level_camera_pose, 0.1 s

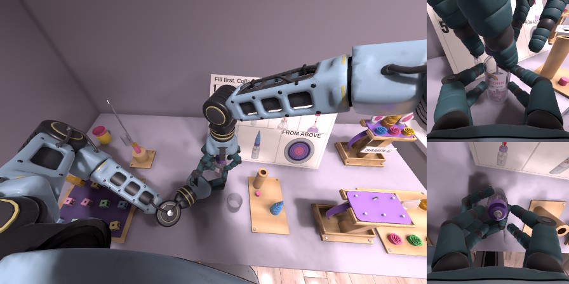R 24 449 272, 1 100 0, 100 -1 0, 40, tips 19 -28 130, 19 28 131, -19 24 130, -19 -25 130. L 22 512 288, 68 15 72, 73 0 -68, 33, tips 18 24 131, 19 -25 131, -19 -26 131, -19 25 130. Base. Head 17 52. Camera 558, 0 79 62, 100 0 0
R506612318501600500600499500040t500500500i500500500m500500500r500500500 L506628322568515572573500432033t500500500i500500500m500500500r500500500 B500500500 E500500

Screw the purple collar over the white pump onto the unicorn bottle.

R508612320500600500580500560043t500499500i500501500m500505501r500495501 L505628322567515572573500432018t500480493i500531487m500534484r501468485
